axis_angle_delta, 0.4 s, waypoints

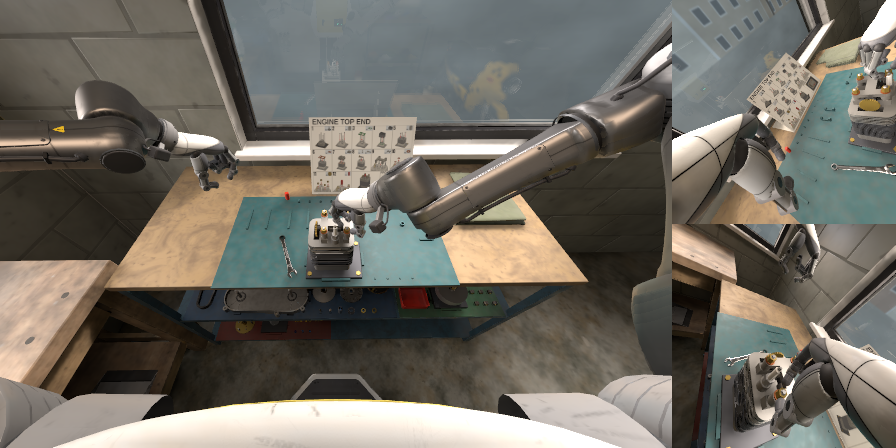R 496 -29 211, 2 3 -100, 62 78 3, 10, tips 17 32 122, 18 70 124, 7 47 80, -11 44 72. L 581 287 297, 0 0 -100, -81 58 0, 13, tips 16 -30 123, 18 -72 124, 7 -47 80, -11 -44 71. Base. Head 0 50. Camera 133 1 668, 64 0 -77, 0 -100 0

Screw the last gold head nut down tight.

right position: -0.1 0.0 -0.3; rotation: 0.77 -0.59 0.23 0.1; gripper: 1.0; thumb: 0.0 0.0 0.0; index: 0.0 0.0 -0.1; middle: 0.0 0.0 -0.1; ring: 0.0 -0.1 0.0
left position: 0.0 0.0 0.0; gripper: 1.3; thumb: 0.0 0.0 0.0; index: 0.0 0.0 0.0; middle: 0.0 0.0 0.0; ring: 0.0 0.0 0.0
base: 0.0 0.0 0.0
